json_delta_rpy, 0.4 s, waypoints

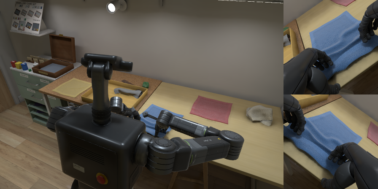R 424 -72 790, -8 19 -98, 99 16 -6, 51, tips 15 14 125, 21 79 125, 4 80 125, -13 80 121, -27 82 109. L 430 76 789, -9 -19 -98, -99 16 6, 50, tips 15 -14 124, 21 -79 125, 4 -80 125, -13 -80 122, -27 -82 109. Base. Camera -379 -359 1602, 76 36 -54, 43 -90 -1

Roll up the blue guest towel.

{"right": {"position": {"x": 21.9, "y": 5.4, "z": 1.0}, "rotation": {"roll": -1.4, "pitch": 3.3, "yaw": 0.7}, "thumb": {"thumb_x": 0.1, "thumb_y": 0.1, "thumb_z": 0.0}, "index": {"index_x": 0.0, "index_y": 0.1, "index_z": 0.0}, "middle": {"middle_x": 0.0, "middle_y": 0.9, "middle_z": 0.5}, "ring": {"ring_x": 0.0, "ring_y": -0.1, "ring_z": 0.0}, "little": {"little_x": 0.1, "little_y": 0.1, "little_z": 0.0}}, "left": {"position": {"x": 19.1, "y": 5.3, "z": 0.7}, "rotation": {"roll": 1.4, "pitch": 3.1, "yaw": -0.5}, "grip": 0.53, "thumb": {"thumb_x": -0.2, "thumb_y": -1.1, "thumb_z": 0.5}, "index": {"index_x": 0.0, "index_y": 0.5, "index_z": 0.8}, "middle": {"middle_x": 0.0, "middle_y": -0.2, "middle_z": 0.2}, "ring": {"ring_x": 0.7, "ring_y": -0.8, "ring_z": -0.3}, "little": {"little_x": 0.1, "little_y": -0.1, "little_z": 0.0}}}
